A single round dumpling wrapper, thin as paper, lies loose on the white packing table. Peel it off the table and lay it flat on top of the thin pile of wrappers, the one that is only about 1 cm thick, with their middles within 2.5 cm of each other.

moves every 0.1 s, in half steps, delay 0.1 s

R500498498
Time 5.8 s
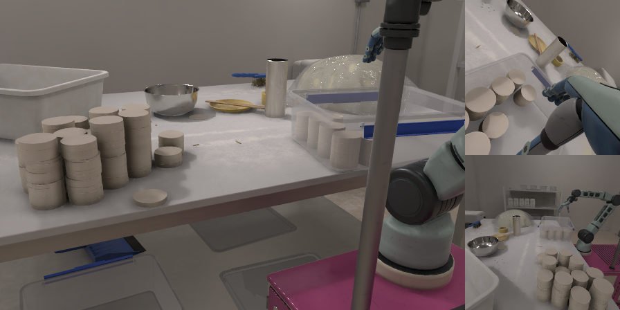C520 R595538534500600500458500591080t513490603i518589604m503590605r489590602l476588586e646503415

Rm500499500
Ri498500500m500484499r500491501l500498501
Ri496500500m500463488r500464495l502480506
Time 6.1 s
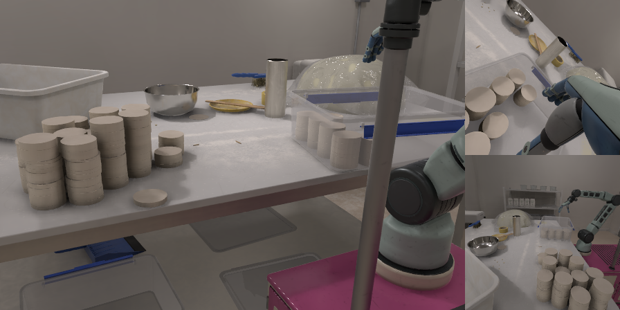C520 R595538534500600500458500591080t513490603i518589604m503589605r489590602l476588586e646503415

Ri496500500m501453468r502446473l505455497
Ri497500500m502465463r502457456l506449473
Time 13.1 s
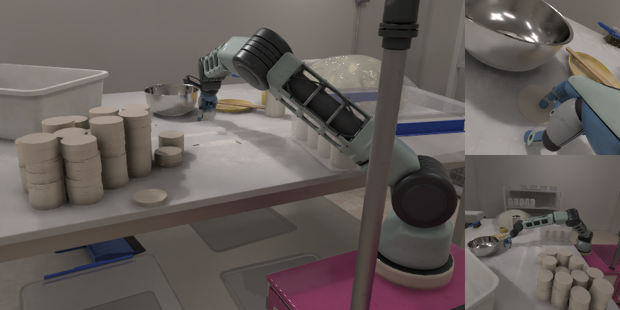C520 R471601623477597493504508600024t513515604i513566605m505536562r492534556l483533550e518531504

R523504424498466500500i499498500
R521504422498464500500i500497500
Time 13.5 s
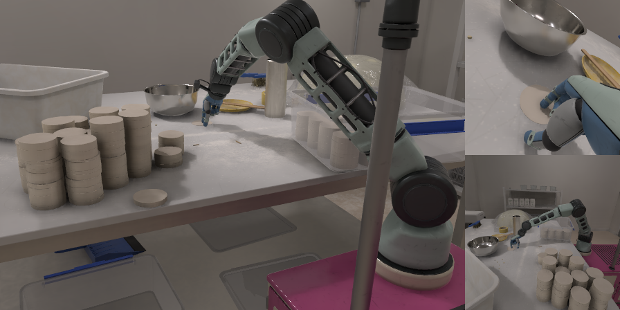C520 R476601607480597488478507597024t513515604i512567605m505536562r492534556l483533550e532514500

R518502443498474498500i500496500
R510502463498484498500e524482496
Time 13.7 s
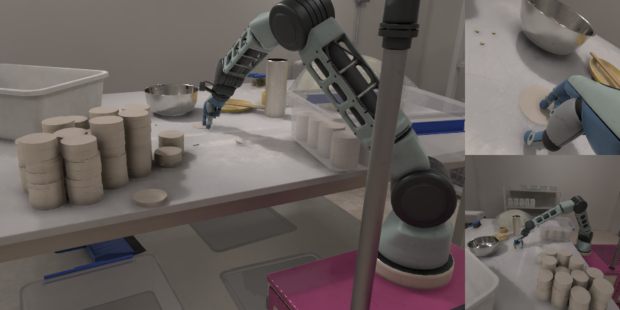C520 R478602600481597486467507594023t513515604i512566605m505536562r492534556l483533550e539508499

Re504496500
Ri500498501
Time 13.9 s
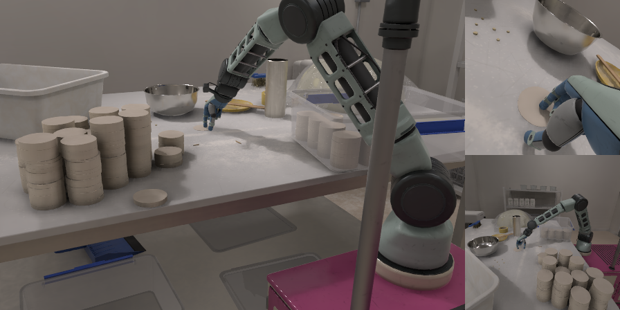C520 R479602596482597485461507592022t513515604i512564605m505536562r492534556l483533550e542506498

hold
R503502492498496500500
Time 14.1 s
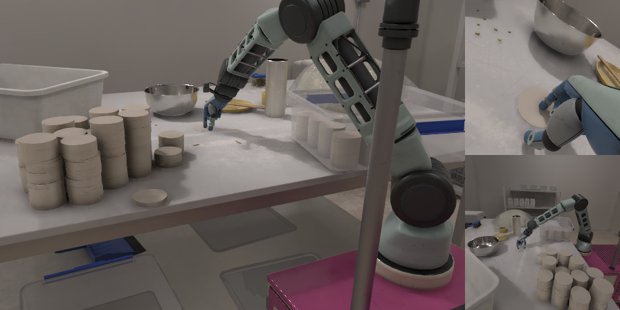C520 R479601596483597484461508592022t513515604i513563606m505536562r492534556l483533550e543506498

R512504469498486500500i500499500
R520504442498474498500
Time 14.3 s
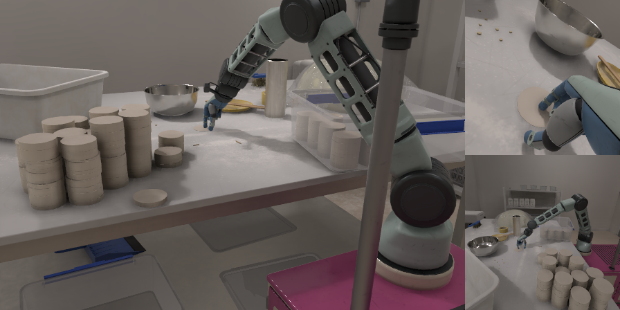C520 R479601595483597484458507591022t513515604i513563606m505536562r492534556l483533550e543505499

R525504424498468498500
R526504418498466498500i500500499e559466490
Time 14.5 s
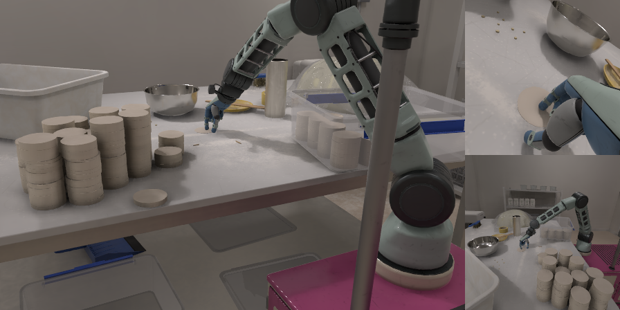C520 R482601588485597482449508586022t513515604i513563606m505536562r492534556l483533550e549502499

R530504416500466498500e555468484
R532504416500468496500e555470482
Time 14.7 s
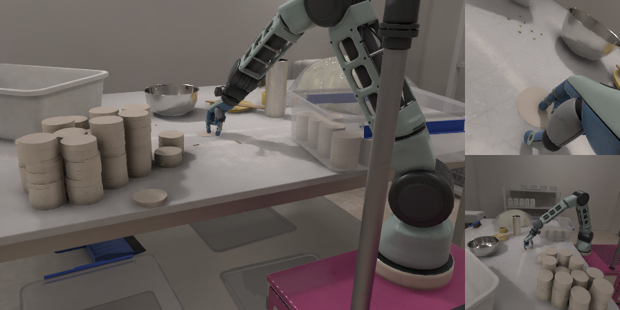C520 R485601579488597481438508578022t513515604i513563605m505536562r492534556l483533550e556498498

R534502415502470496500e555472480
R536502415502472496500i500500501
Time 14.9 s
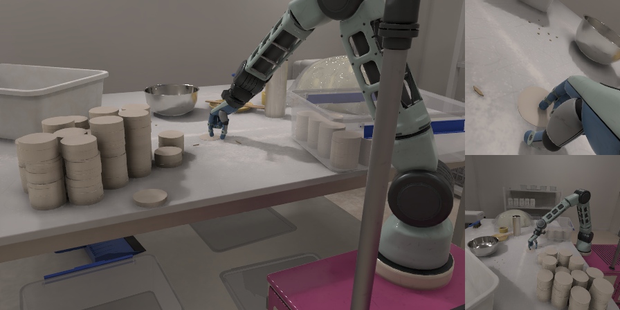C520 R488602570491598480430508571022t513515604i513563605m505536562r492534556l483533550e562494495

R538502417502474496500
R539502419504476494500
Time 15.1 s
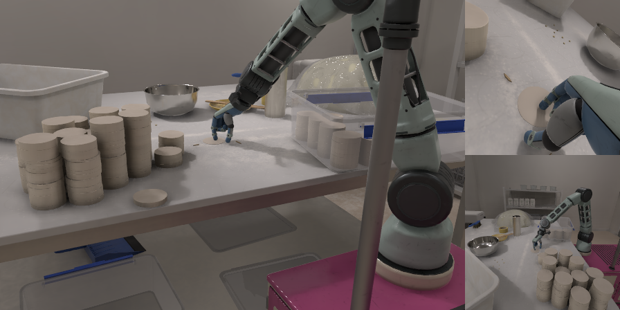C520 R492601562494598481423508564023t513515604i513564605m505536562r492534556l483533550e568491493

R538504415504476494500
R538504415504476496500i500499500
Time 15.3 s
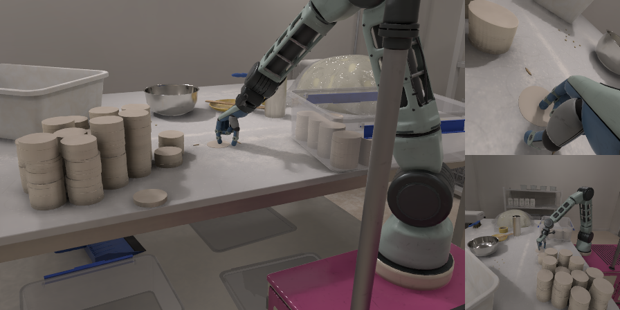C520 R497601553497598483418508557023t513515604i513565606m505536562r492534556l483533550e574489489

R540504417504476496500
R538504417504476496500
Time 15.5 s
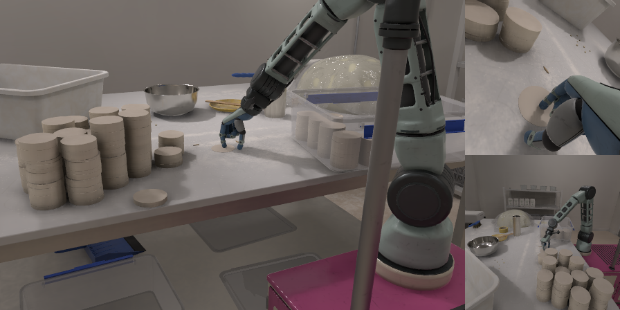C520 R501601544500599485413507549023t513515604i512565605m505536562r492534556l483533550e580487486

R534504417504478496500
R528504418504480494500
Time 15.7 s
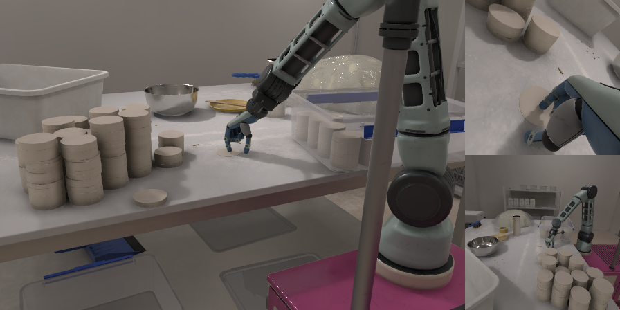C520 R505601536502599487410507542023t513515604i512565605m505536562r492534556l483533550e586485482

R521504420506486494500
R513504421508490495500i500498500
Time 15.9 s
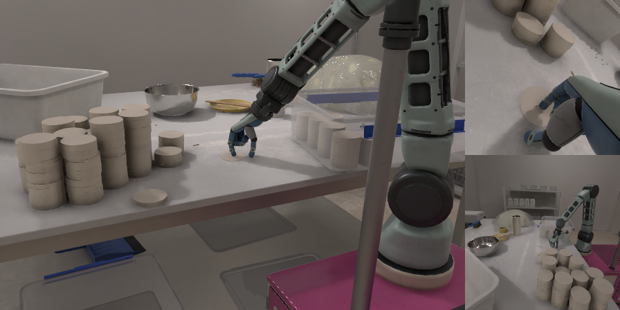C520 R507601528504599489407508536023t513515604i512564605m505536562r492534556l483533550e591484479

R507504423508494495500
R501504426508498495500
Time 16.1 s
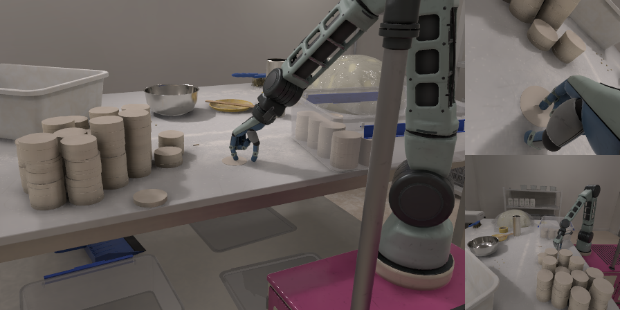C520 R509601520505600493406508534022t513515604i512564605m505536562r492534556l483533550e595483476

R494504436508502493500i501500500
R490504443506504494500
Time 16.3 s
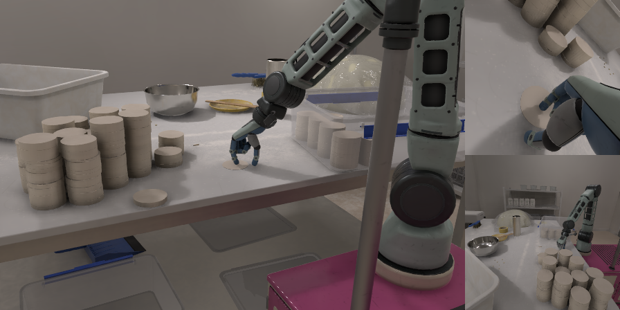C520 R508601512507600496406508534022t513515604i512563605m505536562r492534556l483533550e599483473

R489504451506506496500
R487504453506506496500
